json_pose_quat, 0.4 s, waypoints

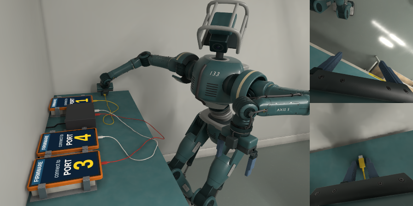R 338 -746 16, -20 -60 -77, -95 31 0, 29. L 362 391 162, 0 0 -100, 0 100 0, 110. Base. Camera 974 749 666, -54 -73 -41, -81 58 4
{"right": {"position": [0.338, -0.746, 0.016], "rotation": [0.273, 0.553, -0.762, 0.197], "gripper": 0.029}, "left": {"position": [0.362, 0.391, 0.162], "rotation": [0.000, -0.001, 1.000, 0.000], "gripper": 0.110}, "base": [0.000, 0.000, 0.000]}

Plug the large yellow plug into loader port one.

{"right": {"position": [0.338, -0.746, 0.009], "rotation": [0.271, 0.554, -0.763, 0.197], "gripper": 0.000}}
